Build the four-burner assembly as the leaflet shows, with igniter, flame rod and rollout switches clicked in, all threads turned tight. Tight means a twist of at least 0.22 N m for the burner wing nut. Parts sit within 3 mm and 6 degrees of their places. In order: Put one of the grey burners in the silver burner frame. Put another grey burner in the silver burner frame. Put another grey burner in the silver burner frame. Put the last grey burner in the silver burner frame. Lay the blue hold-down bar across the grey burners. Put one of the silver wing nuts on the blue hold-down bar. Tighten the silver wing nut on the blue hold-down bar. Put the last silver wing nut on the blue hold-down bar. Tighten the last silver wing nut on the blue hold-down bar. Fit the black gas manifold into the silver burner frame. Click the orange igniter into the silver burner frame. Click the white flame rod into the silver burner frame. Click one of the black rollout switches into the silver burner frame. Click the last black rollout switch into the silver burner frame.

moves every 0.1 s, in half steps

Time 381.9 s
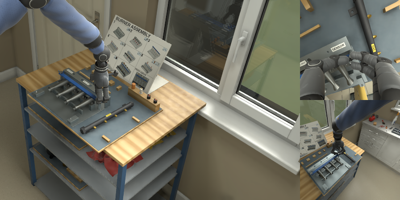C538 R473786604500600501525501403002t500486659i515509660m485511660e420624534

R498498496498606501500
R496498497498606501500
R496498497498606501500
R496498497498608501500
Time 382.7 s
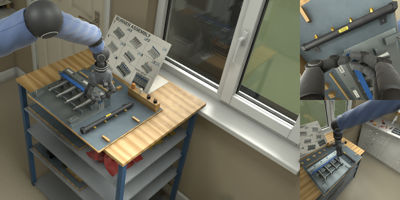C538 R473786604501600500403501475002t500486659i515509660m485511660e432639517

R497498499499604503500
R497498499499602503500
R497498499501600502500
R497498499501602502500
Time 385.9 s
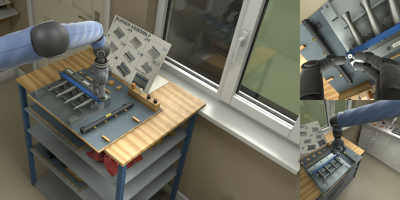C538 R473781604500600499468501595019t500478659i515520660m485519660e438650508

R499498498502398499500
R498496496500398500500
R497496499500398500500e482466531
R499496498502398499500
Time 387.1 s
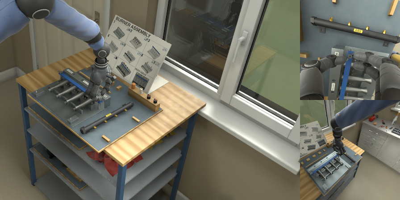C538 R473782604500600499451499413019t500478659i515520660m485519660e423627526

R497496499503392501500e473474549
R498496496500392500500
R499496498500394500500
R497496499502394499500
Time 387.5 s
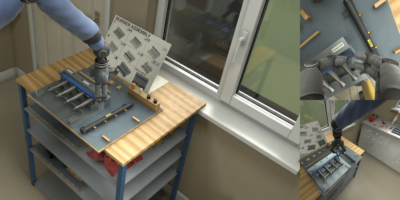C538 R473781604500600499528499404019t500478659i515520660m485519660e416619537

R499496498502394499500
R498496496502394499500
R498498496500392500500
R496498497500392500500
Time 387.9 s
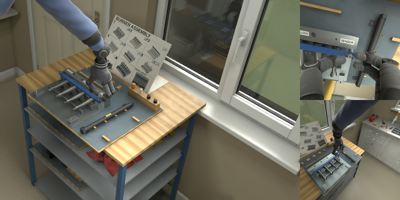C538 R473782604500600500583500444019t500478659i515520660m485519660e409615548

R498506496500392500500
R498516496501390502500
R499520498501414502500t500506500i500495500m500495500
R498516496502458499500
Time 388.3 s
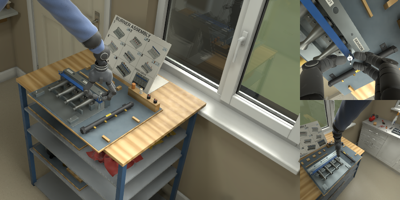C538 R473785604500600499598500519014t500481659i515518660m485517660e404615560

R498508496502490499500t500506500i500495500m500495500
Rt500504500i500495500m500495500
Rt500499500i500495500m500495500
Ri500495500m500498500
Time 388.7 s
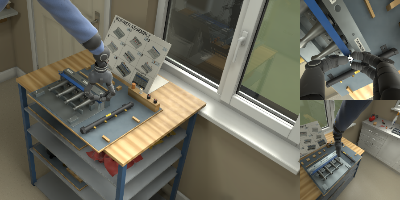C538 R473786604500600500598500520006t500484659i515512660m485513661e404615561

Rt500498499i500495500m500500499
Rt500500499i500500499m500499499
Rt500508496i500496497m500493497
R496496497500524500500t500512493i500493495m500490495
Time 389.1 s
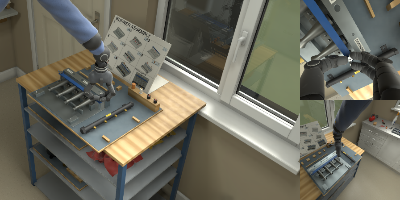C538 R473786604500600500598500520004t500484658i515509659m485512660e404615561

R496496497500568500500t500513492i500491495m500488494
R499496498500598500500t500514492i500491495m500487493
R498496496500608500500t500515490i500489494m500486492
R498496496500610500500t500517488i500488493m500485491
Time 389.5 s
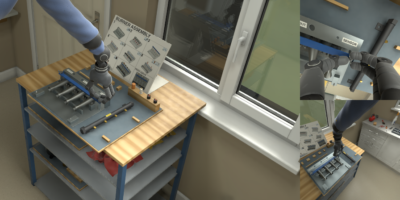C538 R473786604499600500587501450002t500485658i515509659m485512660e410617551

R498496496499610498500t500519487i500487492m500484490
R498496496499610498500t500520487i500486492m500482490
R496496497499610498500
R496498497500610500500
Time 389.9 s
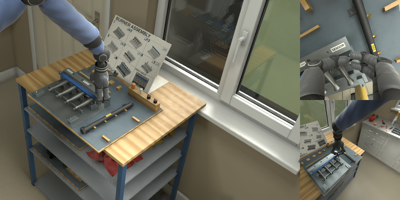C538 R473786604500600500523500403002t500486659i515509659m485511660e418622538

R496498497500610500500
R496498497498606501500
R496498497498604501500e533538477
R496498497498604501500
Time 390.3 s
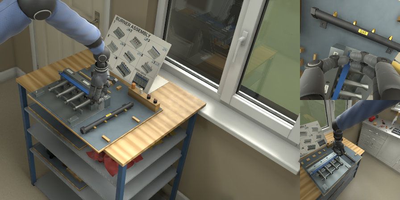C538 R473786604500600501448501415002t500485659i515508659m485511660e424628528

R496498497498606501500
R497498499498606501500
R497498499498604501500
R497498499499604503500
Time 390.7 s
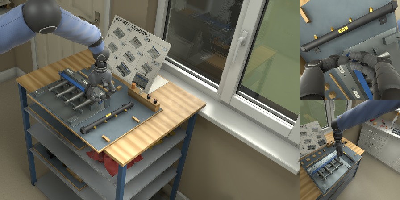C538 R473786604501600500403501476002t500485659i515508659m485511660e430635520

R497498499499606503500
R497498499499606503500
R497498499501604502500
R497498499501604502500
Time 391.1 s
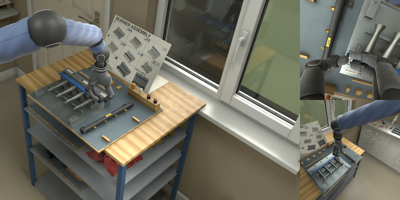C538 R473786604501600500414500551002t500485659i515508659m485511660e435644513

R499498498501602502500
R499498498501602502500
R499498498501600502500e518538491
R499498498501600502500
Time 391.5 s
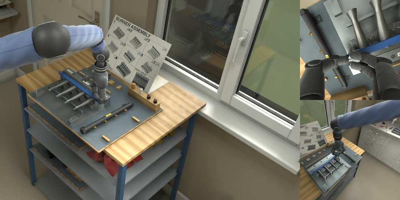C538 R472786604500600500471500596002t500486659i515509659m485511660e439652509

R499498498501602502500
R499498498501602502500
R499500498502600499500
R499500498502600499500
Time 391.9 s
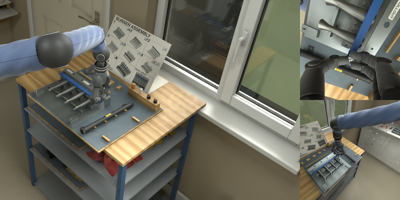C538 R472786604500600500544500590002t500486659i515509659m485511660e442659506

R501500497502602499500
R500500496500600500500
R500500496500598500500
R500500496502590499500
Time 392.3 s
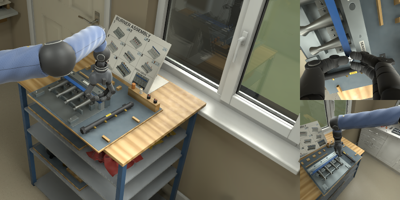C538 R472786604499600499593501537002t500486659i515509659m485511660e444665504

R500500496502552499500
hold
hold
R500494496t500518487i500487492m500484491
R500486496501496497500t500509495i500494497m500492497
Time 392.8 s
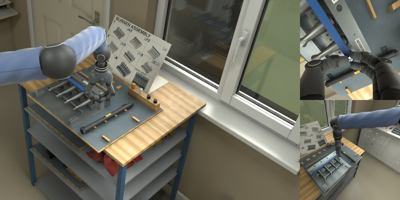C538 R472786604499600500597501523002t500486659i515509659m485511660e445667503

R499474494501484497500t500499500i500501500m500500501
R499464494501466497500i500501500m500501500
R497470495501438497500t500498499i500502500m500502499
R496488497500414500500t500493500i500510500m500508499
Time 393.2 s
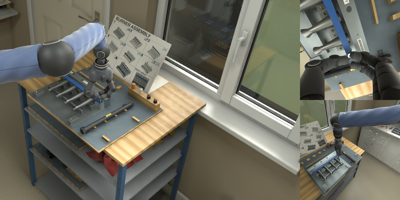C538 R472782604500600500588500547003t500485659i515509660m485512661e443663502

R500498500500402500500m500508500
R500500500500398500500i500508501m500506500
R499498498502400499500i500504501
R497496499502400499500
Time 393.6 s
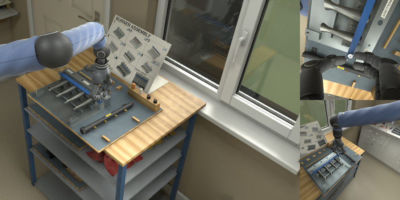C538 R473782604500600500534500594018t500479659i515519660m485519660e441657505

R496494497502398499500
R496496497500398500500
R499496498500398500500
R499498498502398499500
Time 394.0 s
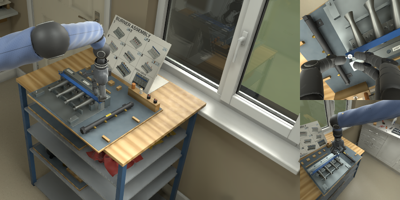C538 R473782604500600500460500592018t500478659i515519660m485519660e438650508

R498496496502398499500
R498496496500398500500
R499496498500398500500e483466533
R499496498502400499500
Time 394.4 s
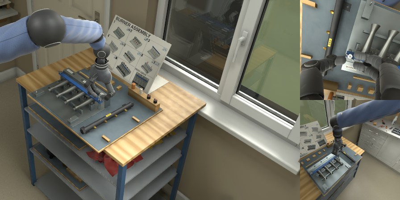C538 R473782604499600499408500539018t500478659i515519660m485519660e434642513

R499502498502398499500
R499514498502396499500
R498522496500406500500t500507500i500495500m500495500
R496518497500446500500
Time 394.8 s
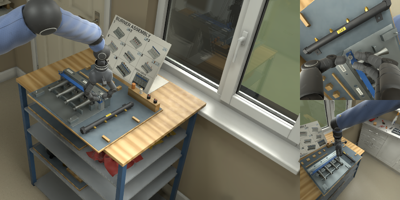C538 R473785604500600499406499467016t500480659i515519660m485519660e430636520

R497508499i500495500m500495500
R498500496t500504500i500495500m500494500
R498498496t500498500i500495500m500495500
Ri500495500m500494500
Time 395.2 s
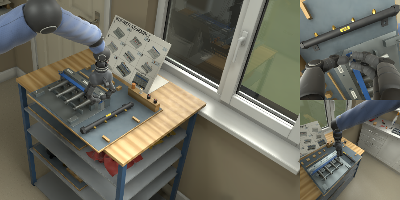C538 R473786604500600500408500460005t500485659i515513661m485512661e430636521

Rt500500499i500498499m500499499
Rt500511494i500492495m500492495
Rt500520487i500485490m500486490
R499496498500512500500t500524483i500481487m500481487
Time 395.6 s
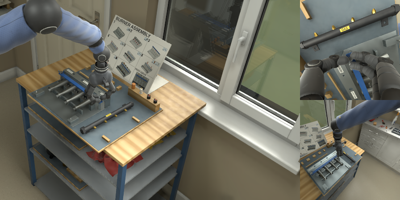C538 R473787604500600500408500460002t500485658i515511660m485510659e430636521

R496496497500550500500
R496496497500586500500t500524483i500480487m500480487
R496496497501600502500
R496496497501602502500
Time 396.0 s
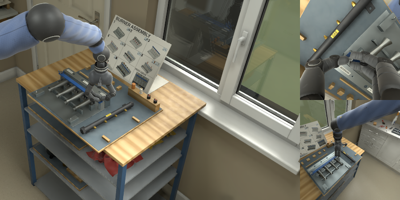C538 R473787604501600500400501503002t500486658i515511660m485510660e434642515

R496498497501602502500
R496498497499604503500
R496498497499604503500e521542492
R497498499501604502500
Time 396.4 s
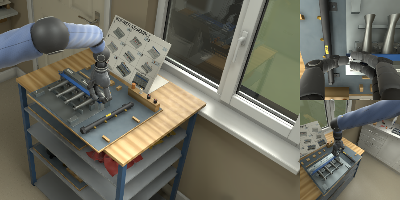C538 R473787604500600500429501571002t500486658i515511660m485510660e438649511

R497498499501604502500
R497498499501602502500
R497498499501600502500
R497498499503600501500
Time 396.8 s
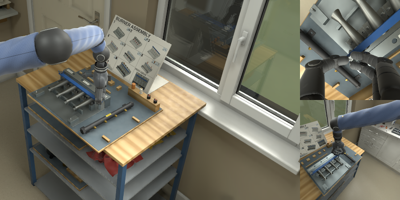C538 R473787604500600499498501600002t500486658i515511660m485510660e441657507

R499498498503598501500
R499498498501598502500
R499498498500600500500
R499498498502598499500
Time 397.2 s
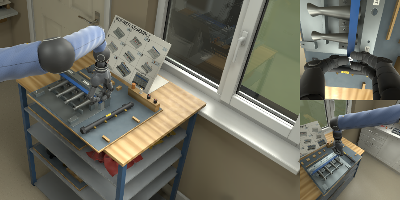C538 R472787604499600499564501576002t500486658i515510660m485511660e443663505

R499498498502568499500t500524482i500482488m500478486
R499498498502530499500
hold
hold
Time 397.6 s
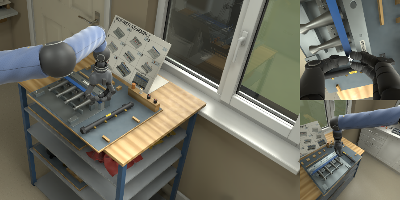C538 R473786604500600499589501546002t500486659i515508659m485513660e444666504

R497498499t500521485i500486492m500479488
R497496499t500509495i500494497m500490496
Rt500499500i500501500m500499500
Rt500498500i500502500m500501500
Rt500497500i500504500m500503500
Rt500496500i500505500m500504500
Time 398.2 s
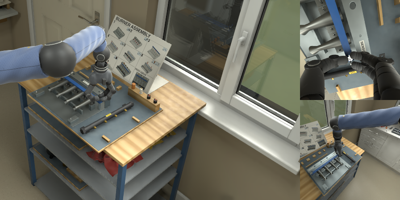C538 R473786604500600499589500546005t500484659i515509660m485514661e444666504

R498494496t500492499i500511500m500509499
R498480496i500510500
R499466498t500496500m500504499
R499462498e495482503
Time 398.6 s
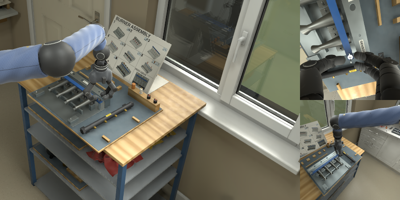C538 R473783604500600500589500546022t500477658i515520660m485523660e443664503

R497468499m500499500e492476506
R496480497e495486507
Re500500504
hold
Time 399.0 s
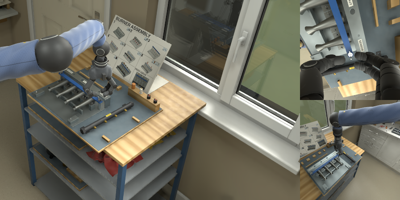C538 R472779604500600500589500546023t500476659i515521660m485522660e442660503

R499498498
hold
hold
Rt500498503i500503503m500503503
Rt500484513i500518513m500517513
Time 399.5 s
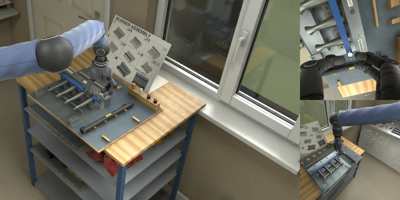C538 R473779604500600500589500546023t500476659i515521660m485522660e442660503

Rt500461520i500542520m500542520
Rt500445515i500556515m500556515
Rt500454506i500549505m500549505
Rt500470498m500528498
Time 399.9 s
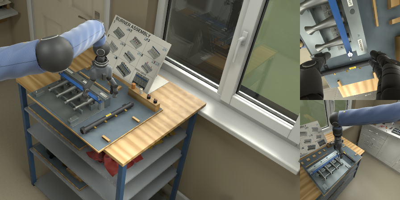C538 R473779604500600500589500546132t500423680i515577681m485578681e442660503

Rt500485497i500513498m500513497
Ri500505499
hold
R500496496501494502500t500508500i500492500m500492500
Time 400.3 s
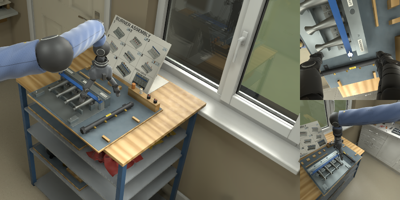C538 R473779604500600500589500546152t500408677i515590678m485590678e442660503

R503496492503482501500t500512500i500488500m500488500
R506496490503472501500t500511499i500490499m500489499
R508494489503466501500t500508499i500490499m500490499
R508494489503466501500t500507500i500489500m500489500
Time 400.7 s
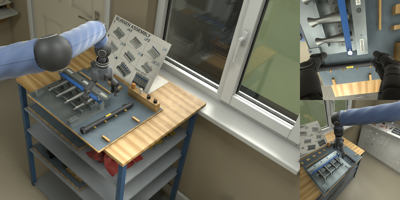C538 R474779602499600501579500561132t500422677i515577678m485576678e441658502

R507496487502466499500t500506500i500488500m500488500
R507496487502466499500t500506500i500488500m500488500
R507494487503466501500t500507500i500489500m500488500
R508494489503466501500t500507500i500488500m500488500
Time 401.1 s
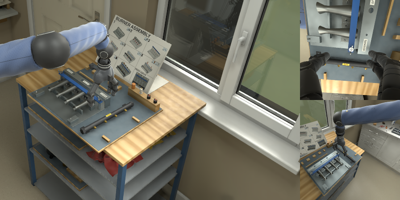C538 R476779600499600502564500577112t500429677i515564678m485563678e440655501

R506494490503466501500t500508500i500488500m500488500
R505496488503466501500t500509500i500488500m500488500
R507496487502466499500t500509500i500488500m500488500
R507494487502466499500t500510500i500488500m500488500
